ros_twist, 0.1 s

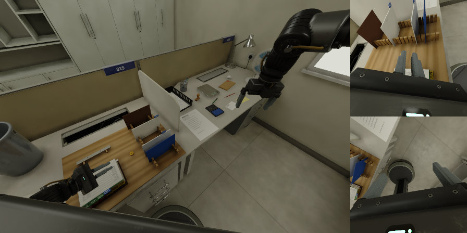R 568 -285 428, 0 0 -100, 0 -100 0, 110. L 307 363 191, 77 -43 -47, -63 -62 -47, 13. Base. Camera 129 10 777, 69 8 -72, 12 -99 0

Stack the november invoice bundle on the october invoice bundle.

right_twist: {linear: {x: 0.000, y: 0.000, z: 0.000}, angular: {x: 0.00, y: 0.00, z: 0.00}}
right_gripper: {position: 0.110}
left_twist: {linear: {x: 0.192, y: -0.129, z: -0.006}, angular: {x: -0.55, y: 0.52, z: 0.08}}
left_gripper: {position: 0.013}
cmd_vel: {linear: {x: 0.000, y: 0.000}, angular: {z: 0.00}}
